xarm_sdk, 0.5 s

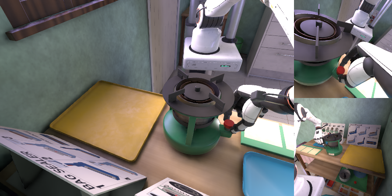R 610 57 90, 2 -24 -97, -100 -10 1, 10, tips 16 44 176, 27 90 178, 9 62 100, -14 58 89, -30 57 80. Base. Camera 1012 -121 527, -73 -19 -65, -19 98 -6
arm.set_servo_cartesian([610.3, 57.2, 89.7, 179.6, -14.0, -84.2])
arm.set_gripper_position(63)
arm.move_thumb(15.5, 44.4, 176.4)
arm.move_index(27.0, 89.9, 177.6)
arm.move_middle(9.1, 61.6, 100.3)
arm.move_ring(-14.1, 57.5, 88.9)
arm.move_little(-30.4, 56.8, 80.1)
base.move(0.0, 0.0, 0.0)

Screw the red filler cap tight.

arm.set_servo_cartesian([611.6, 56.6, 90.0, 179.9, -14.0, -84.2])
arm.set_gripper_position(114)
arm.move_thumb(21.9, 39.2, 176.3)
arm.move_index(22.1, 96.3, 177.8)
arm.move_middle(9.1, 61.6, 99.6)
arm.move_ring(-14.2, 57.6, 88.3)
arm.move_little(-29.9, 56.9, 80.1)
base.move(-0.1, 0.0, 0.0)
